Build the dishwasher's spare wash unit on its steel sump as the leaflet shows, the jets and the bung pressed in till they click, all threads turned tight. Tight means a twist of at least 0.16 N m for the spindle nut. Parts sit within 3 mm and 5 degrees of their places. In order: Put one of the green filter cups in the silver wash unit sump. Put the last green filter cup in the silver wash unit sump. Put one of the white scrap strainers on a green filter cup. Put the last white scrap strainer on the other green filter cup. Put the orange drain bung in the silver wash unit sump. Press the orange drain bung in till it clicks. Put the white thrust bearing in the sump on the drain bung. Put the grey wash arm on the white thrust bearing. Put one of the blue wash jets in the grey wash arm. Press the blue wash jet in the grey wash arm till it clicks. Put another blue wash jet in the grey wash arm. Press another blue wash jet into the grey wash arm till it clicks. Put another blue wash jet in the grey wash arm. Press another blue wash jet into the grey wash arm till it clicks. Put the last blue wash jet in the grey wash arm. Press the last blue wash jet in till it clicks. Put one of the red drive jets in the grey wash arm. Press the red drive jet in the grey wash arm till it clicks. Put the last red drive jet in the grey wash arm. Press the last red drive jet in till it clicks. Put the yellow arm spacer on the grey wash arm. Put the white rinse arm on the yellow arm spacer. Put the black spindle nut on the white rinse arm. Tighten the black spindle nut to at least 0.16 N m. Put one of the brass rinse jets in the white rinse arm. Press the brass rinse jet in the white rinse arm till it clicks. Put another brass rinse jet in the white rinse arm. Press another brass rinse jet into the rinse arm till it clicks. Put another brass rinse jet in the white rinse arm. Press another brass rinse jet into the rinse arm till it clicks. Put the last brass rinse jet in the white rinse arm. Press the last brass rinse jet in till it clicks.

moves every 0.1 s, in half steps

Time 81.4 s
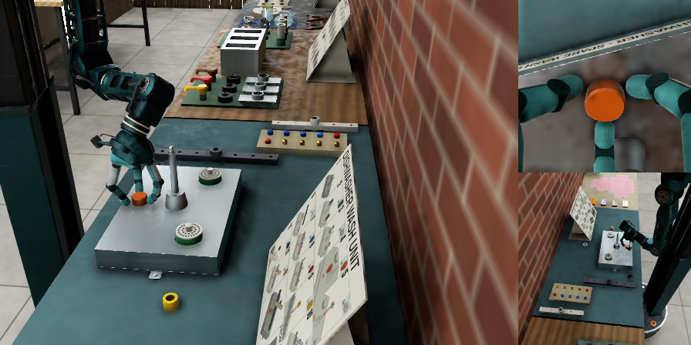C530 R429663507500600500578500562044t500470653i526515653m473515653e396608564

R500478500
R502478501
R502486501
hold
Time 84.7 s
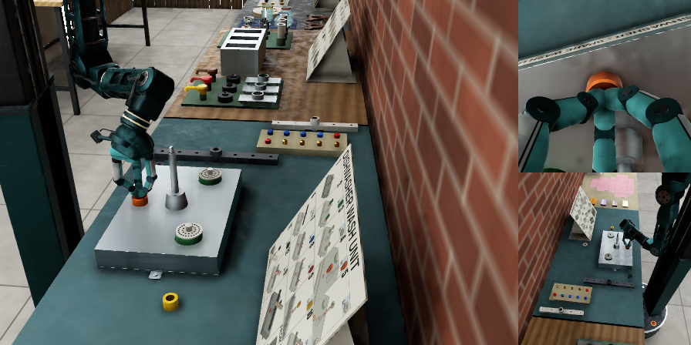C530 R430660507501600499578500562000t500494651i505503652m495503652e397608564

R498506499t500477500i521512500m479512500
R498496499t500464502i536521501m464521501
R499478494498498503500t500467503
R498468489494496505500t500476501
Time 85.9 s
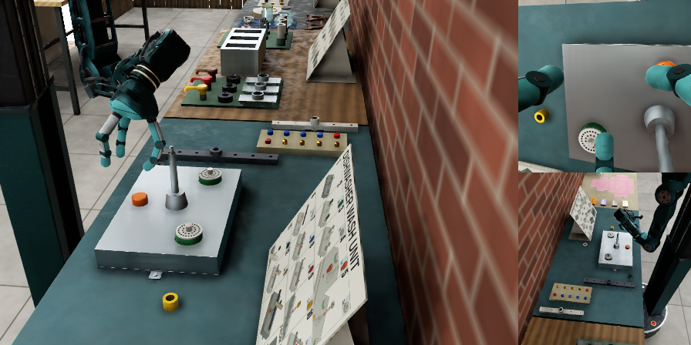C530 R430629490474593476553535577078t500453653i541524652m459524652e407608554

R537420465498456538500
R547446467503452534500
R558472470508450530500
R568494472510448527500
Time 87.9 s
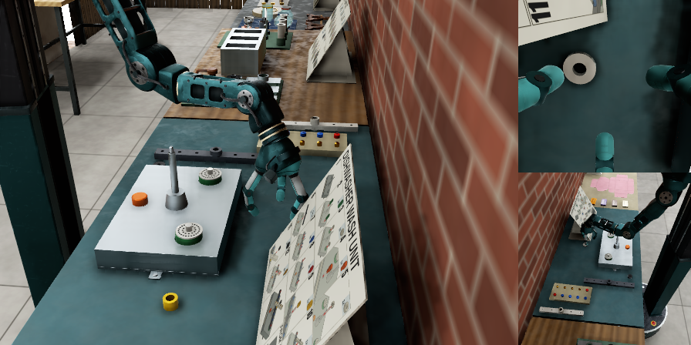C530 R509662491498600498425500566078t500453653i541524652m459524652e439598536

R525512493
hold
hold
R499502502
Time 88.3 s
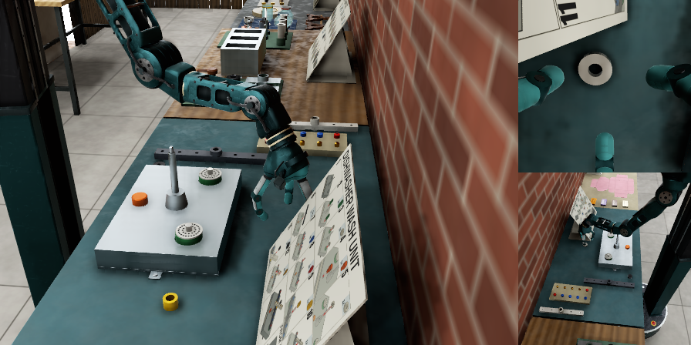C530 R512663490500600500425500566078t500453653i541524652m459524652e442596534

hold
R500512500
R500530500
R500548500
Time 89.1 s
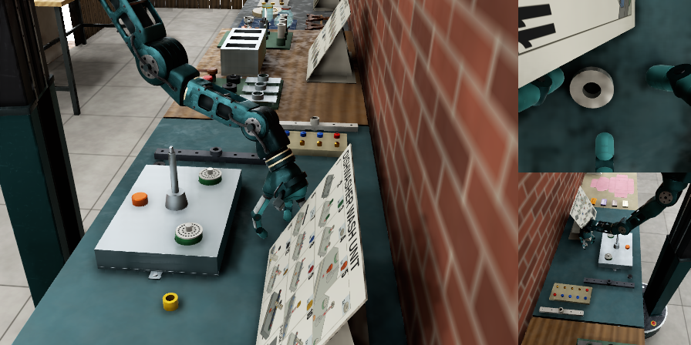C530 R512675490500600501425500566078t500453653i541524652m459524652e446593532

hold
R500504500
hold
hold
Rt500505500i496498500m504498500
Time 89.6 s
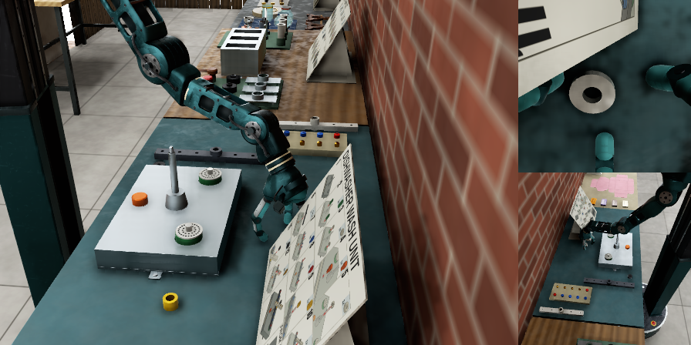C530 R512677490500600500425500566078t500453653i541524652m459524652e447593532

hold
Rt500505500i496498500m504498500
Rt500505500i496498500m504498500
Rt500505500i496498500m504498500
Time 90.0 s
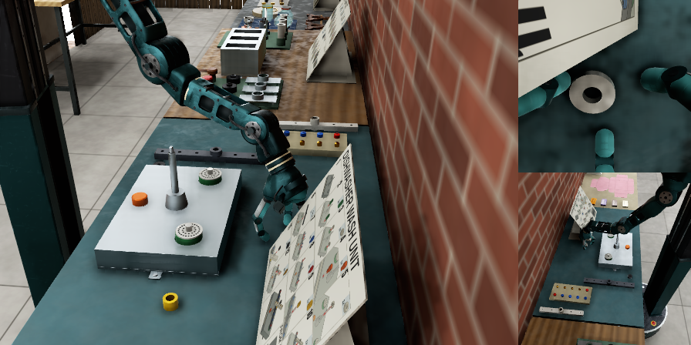C530 R512677490500600500425500566068t500459653i537521652m463521652e447593532

Rt500505500i496498500m504498500
Rt500506500i496498500m504498500
Rt500506500i496498500m504498500
Rt500506500i496498500m504498500
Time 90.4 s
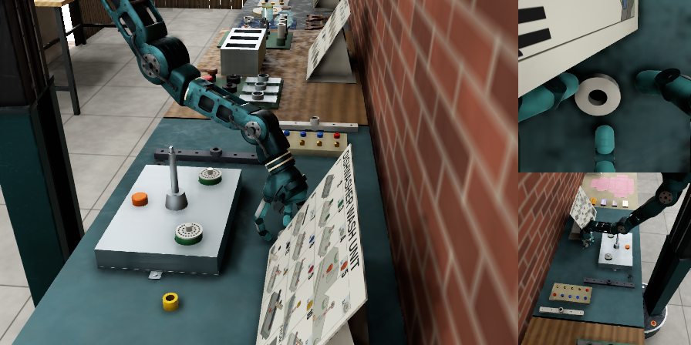C530 R512677490500600500425500566057t500466653i533519652m467519652e447593532

Rt500506500i496498500m504498500
Rt500506500i496498500m504498500
Rt500506500i496498500m504498500
Rt500506500i496498500m504498500
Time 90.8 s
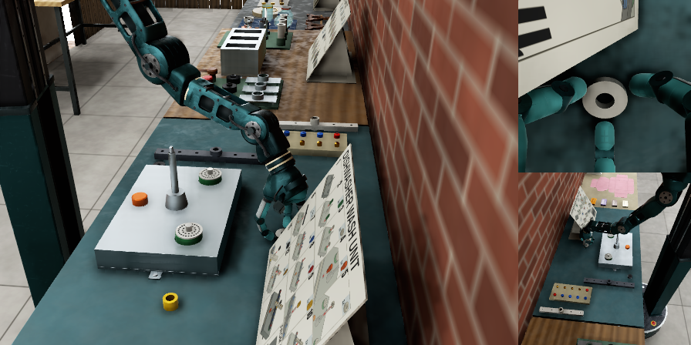C530 R512677490500600500425500566043t500474653i528516652m472516652e447593532

Rt500506500i496498500m504498500
Rt500506500i496498500m504498500
Rt500506500i496498500m504498500
Rt500503500i496498500m504498500
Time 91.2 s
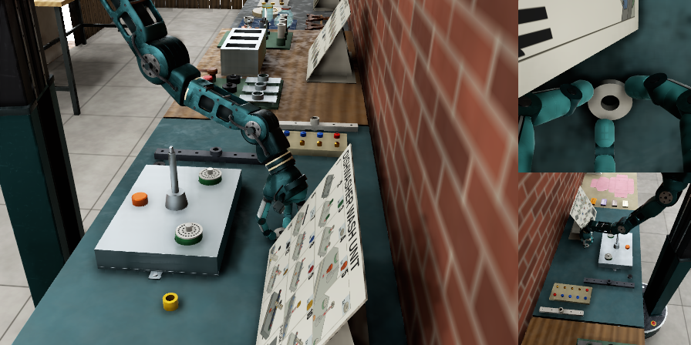C530 R512677490500600500425500566035t500480653i524514653m475514653e447593532

Rt500503499i497498499m504498499
Rt500508496i491495496m510494496
Rt500513494i485491493m516491493
Rt500513493i484491492m517490491
Rt500512494i485491493m517490492
R498496503
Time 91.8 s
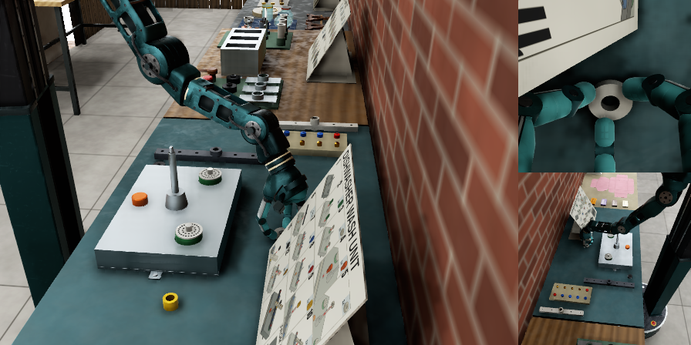C530 R512677490500600500425500566031t500482652i522513652m477513652e447593532

R492484504t500508496i490495496m511494495
R480480508497500500500t500501500i497498499m504498499
R469472505493500503500t500502499i496497498m505497498
R459466506489502505500t500503499i494497498m506496498
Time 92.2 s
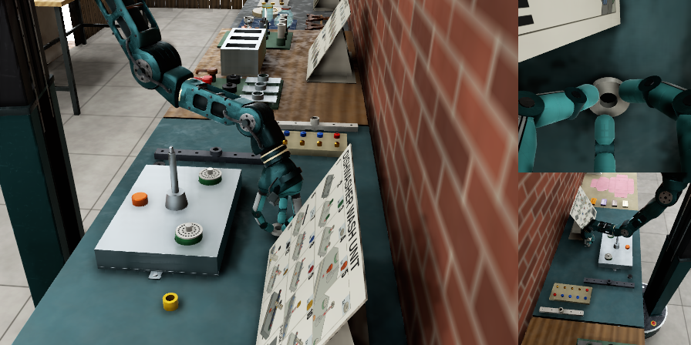C530 R508673491500600498425501566024t500485651i520511651m480512651e440598536

R458454497487502505500t500504498i493496497m507496497
R459440488484504506500t500505497m508495496
R459428478481508506500t500506497i491495496m509495495
R455414473478512507500t500507497i490494496m511494495
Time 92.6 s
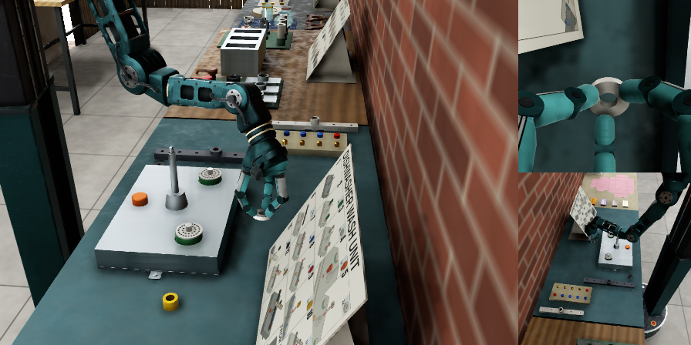C530 R499660489496599487427506568024t500485650i520511651m480512651e432602541

R448404470475516507500t500508497i489494495
R441394473477522505500t500508496i488493494m512493494
R434392476478528504500
R427394483482534502500
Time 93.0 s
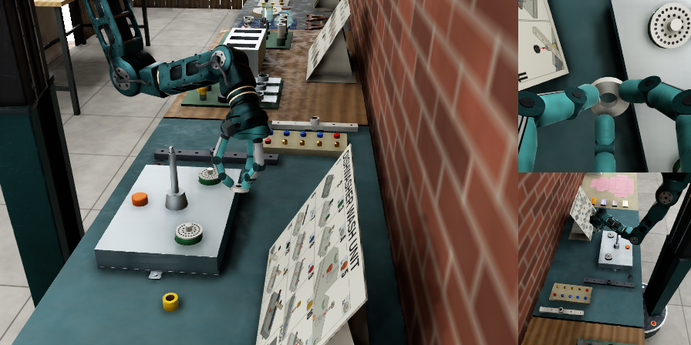C530 R487638483490595472438516576024t500485651i520511651m480512651e427604544

R421400491484538498500
R412410504490542493500
R400422520499548487500
R401448540510550483500
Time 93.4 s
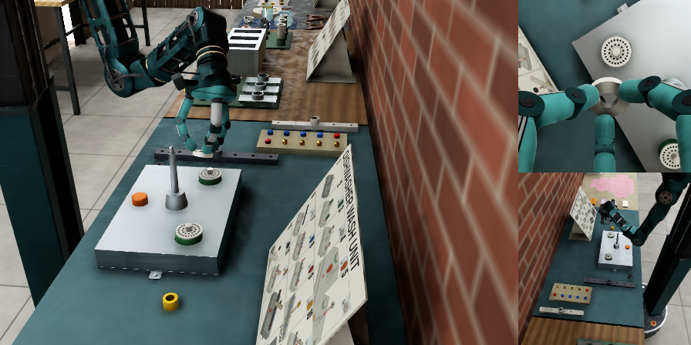C530 R469619484486594469464524590024t500485651i520511651m480512651e423606546

R409482560522546479500
R426510570529536479500
R449530569531522480500
R469536559528512485500
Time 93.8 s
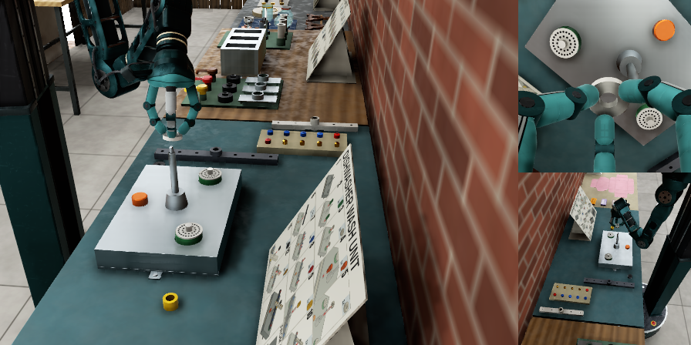C530 R454618496494599486490513599024t500485651i520511651m480512651e414608550

R484532543523506492500
R494520525515502496500
R498510510
hold
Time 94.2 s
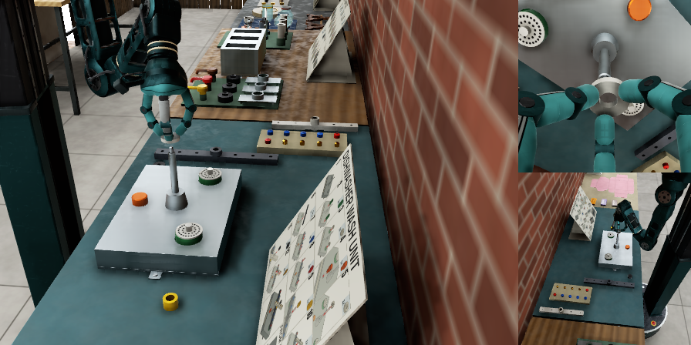C530 R451623504500600500494500600024t500485651i520511651m480512651e410608552

hold
R501514496
R502526494
R501532496
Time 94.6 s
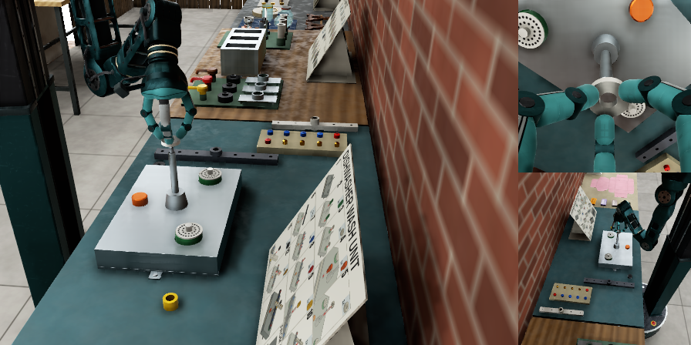C530 R451625504500600500494500600024t500485651i520511651m480512651e409608553

R501528498
R501522498
R500516500
R500514500
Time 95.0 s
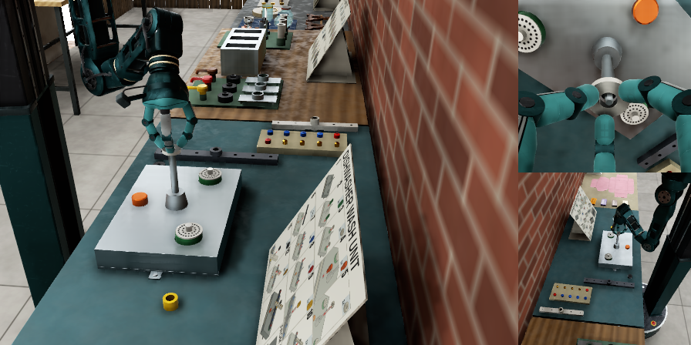C530 R451630503500600500494500600024t500485651i520511651m480512651e406608555

R500512500
R500508500
hold
hold
hold
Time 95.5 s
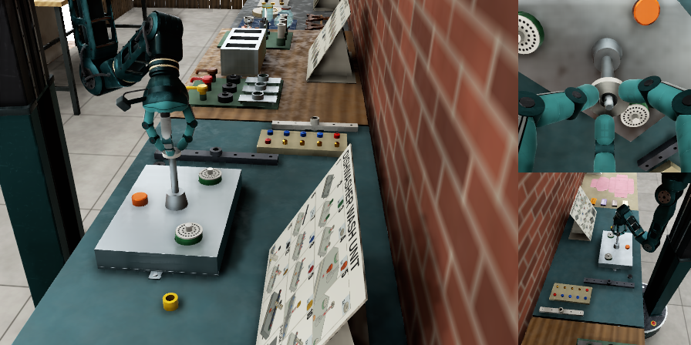C530 R451631503500600500494500600024t500485651i520511651m480512651e406608555

R500516500
R500532500
R500548500
R500560500
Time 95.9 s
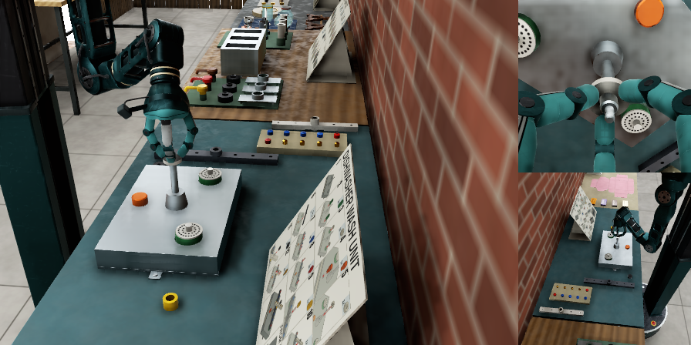C530 R451637503500600500494500600024t500485651i520511651m480512651e403608557

R500566500
R500566500
R500558500
R499548502
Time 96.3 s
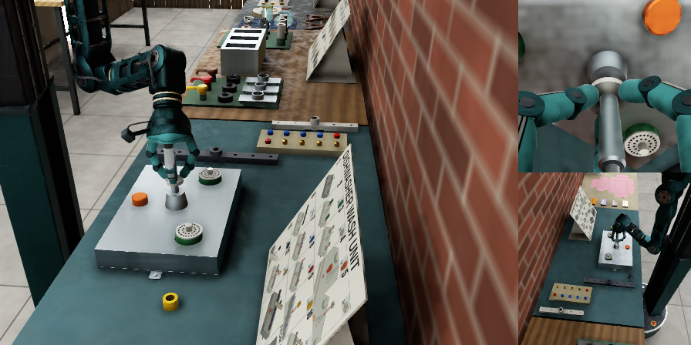C530 R451648503500600500494500600024t500485651i520511651m480512651e400608560

R499534502
R500522500
hold
R500504500
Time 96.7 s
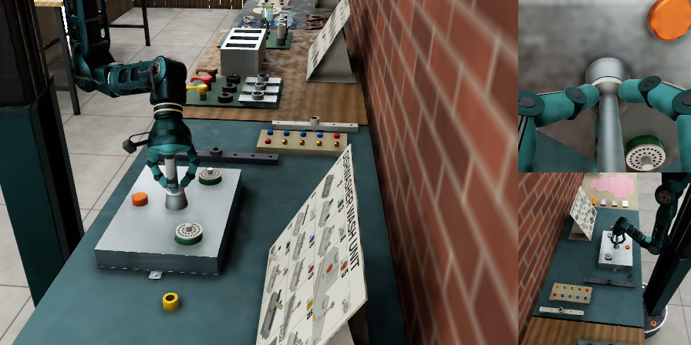C530 R451655503500600500494500600024t500485651i520511651m480512651e399608561

R500502500
hold
Ri489493494
Rt500501498i494496496m507496496
Rt500489501i503502500m497502500
Rt500481502i510506501m490506501
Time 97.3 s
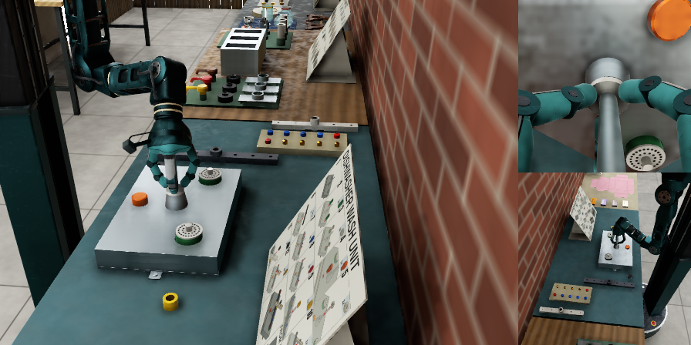C530 R451655503500600500494500600025t500483650i520511650m480511650e399608561

Rt500481502i512507502m488507502
Rt500489501i509505502m491505502
Ri504502501
Rm499500500
R500500500
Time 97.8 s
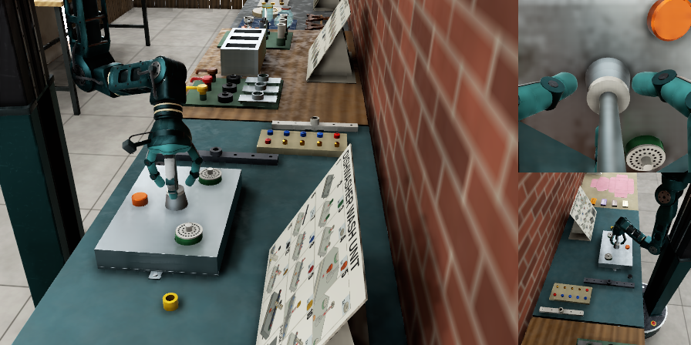C530 R451655503500600500494500600054t500465652i531518652m469518653e399608561

R500484500
R500464500
R500440500
R500424500
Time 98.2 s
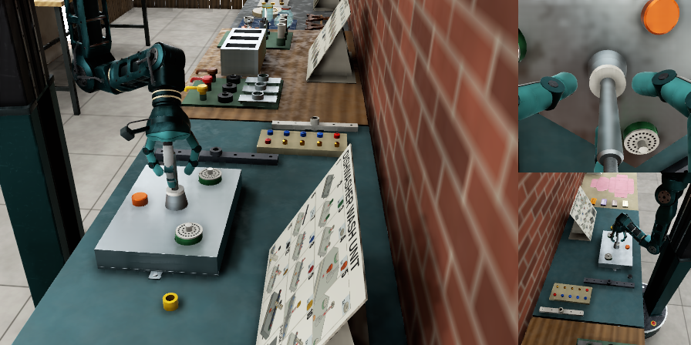C530 R451645503500600500494500600054t500465652i531518652m469518652e400608560

R500416500
R502418501
R510428502499494502500
R523440509497488500500
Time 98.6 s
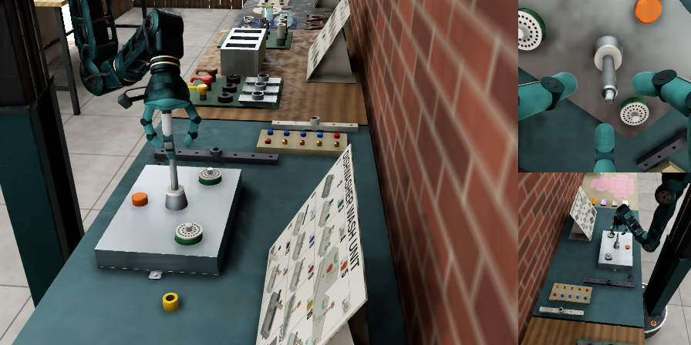C530 R452629504500600499491501600054t500465652i531518652m469518652e406608555

R536454528497478500500
R551468549498468499500
R563486574500456500500
R566500593499448502500
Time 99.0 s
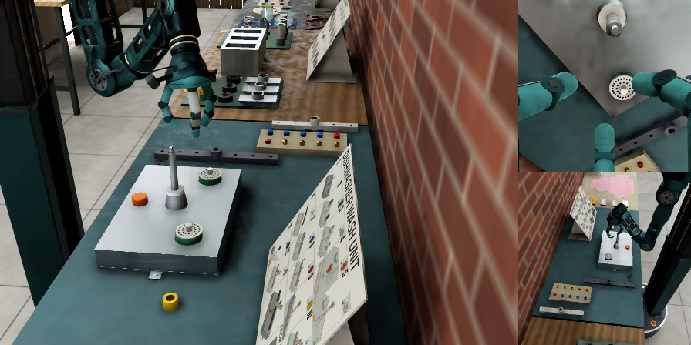C530 R464623515500600498466502594054t500465652i531518652m469518652e411608553

R563512605499442502500
R556522611500442500500
R544532614500444500500
R535542617500444500500
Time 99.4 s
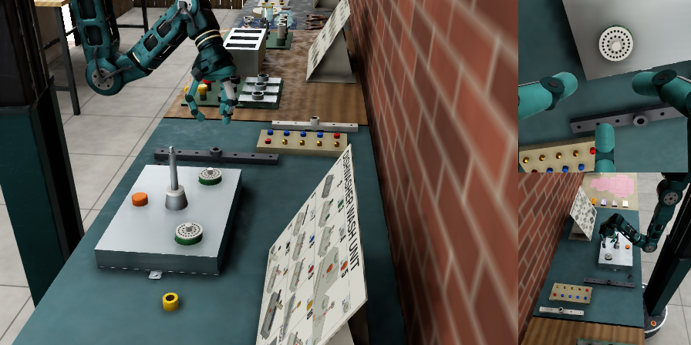C530 R475627538500600496431503572054t500465652i531518652m469518652e409608556

R522550618503446500500
R511558616503448500500
R499566612503450500500
R488574607504454501500
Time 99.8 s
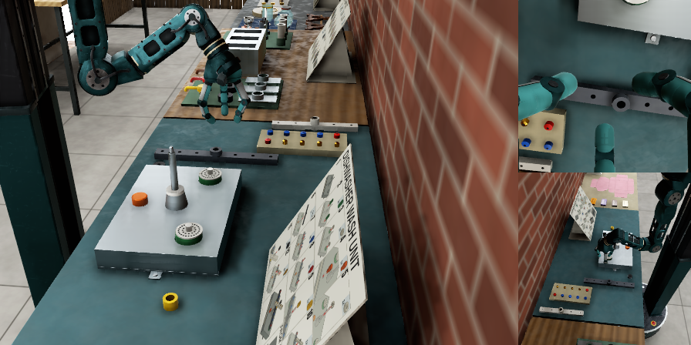C530 R477639562501600496409503542054t500465652i531518652m469518652e402608556

R476580596504458501500
R468582583504462501500
R465578563504468501500
R467570547506476502500
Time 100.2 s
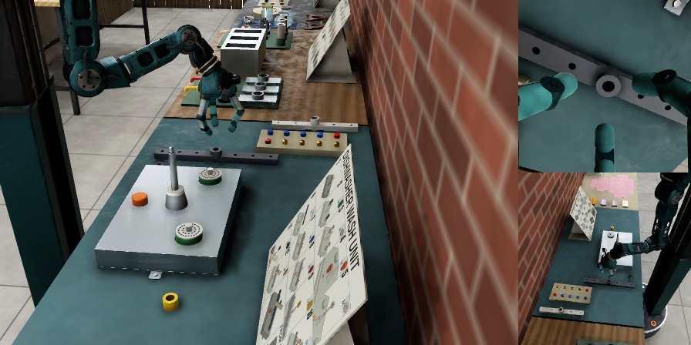C530 R470654578501600498402501518054t500465652i531518652m469518652e396608552

R474554530504484501500
R482538519503490502500
R491520509
R496508502502498501500
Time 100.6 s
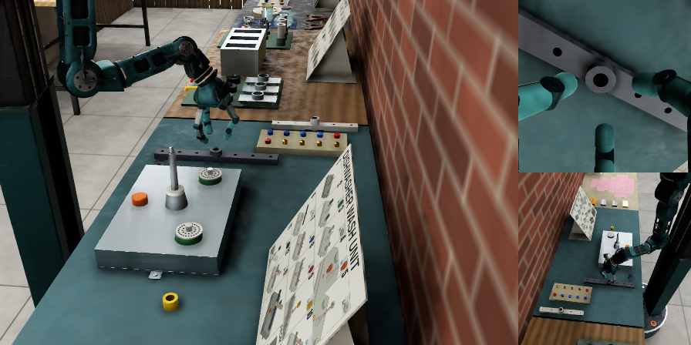C530 R467661582500600500401500512054t500465652i531518652m469518652e393607550

hold
hold
R504518501t500502500i498499500m502499500
R508534503t500504499i495497499m505497499
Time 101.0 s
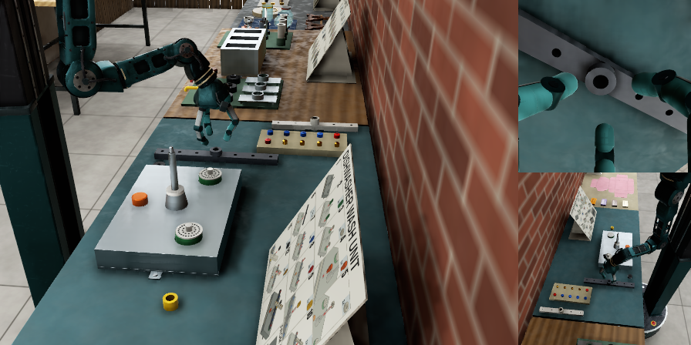C530 R468663582500600500401500511052t500466652i530517652m470517652e393607550

R506546502t500502500i499499500m502499500
R503546502t500504499i495497499m505497499
R500540500t500499501i501501501m499501501
R500526500
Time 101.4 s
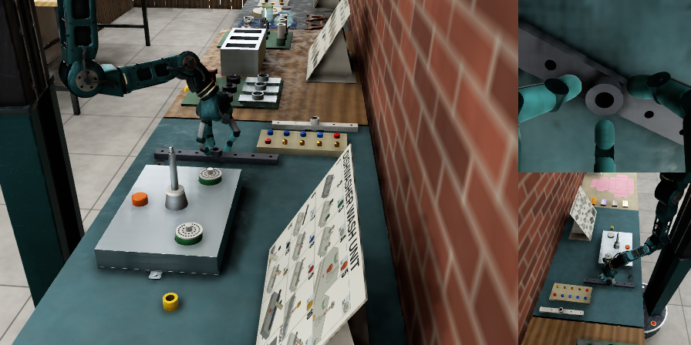C530 R468671582499600500401499511046t500468652i527516652m473516652e394608551

R500514500
Rt500499500i501501500m499501500
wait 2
Rt500503500i497498500m503498500
Rt500505500i495497500m505497500
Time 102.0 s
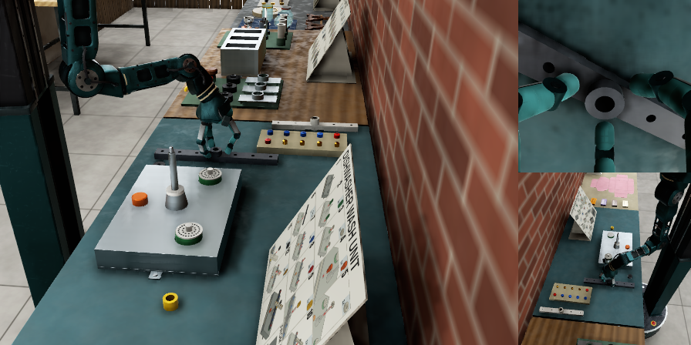C530 R468672582500600500401500511049t500467653i528516653m472516653e394608551

Rt500505500
Rt500505500i495497500m505497500
Rt500505500i495497500m505497500
Rt500505500i495497500m505497500
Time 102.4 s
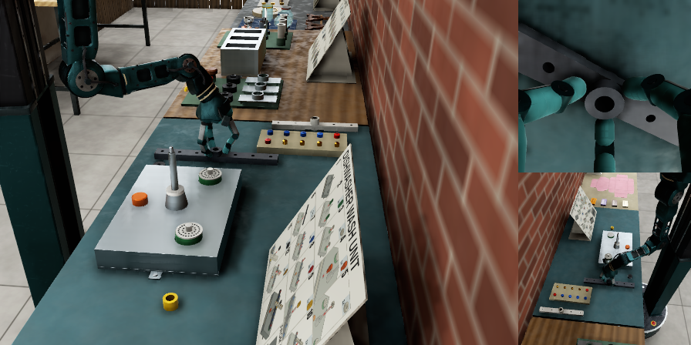C530 R468672582500600500401500511035t500474653i522513653m478513653e394608551

Rt500505500i495497500m505497500
Rt500503500i499500500m501500500
Rt500511495i485491492m515491492
Rt500523488i471483481m529483481
R500500500t500531481i463478470m538478470
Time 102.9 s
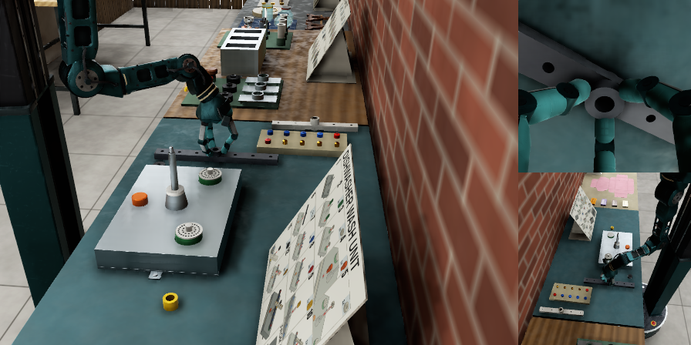C530 R468672582500600500401500511028t500478652i519511652m481511652e394608551

R500490500t500530482i464479471m537479471
R500478500i464479472m536479472
R500474500
R500478500
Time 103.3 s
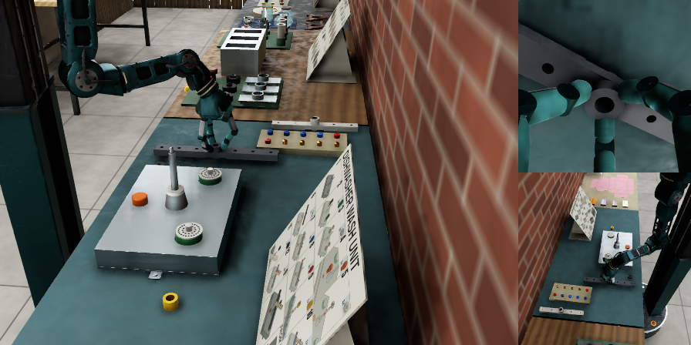C530 R468669582500600500401500511027t500478652i518511652m481511652e394608551

R500486500
hold
hold
hold
R500496500
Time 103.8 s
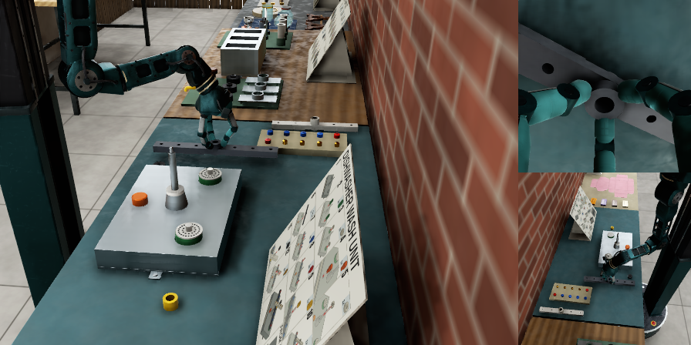C530 R468666582500600500401500511027t500478652i518511652m481511652e394607551

R500484500e498482499
R500468500e498464499
R500458500e500454500
R500460500e500456500
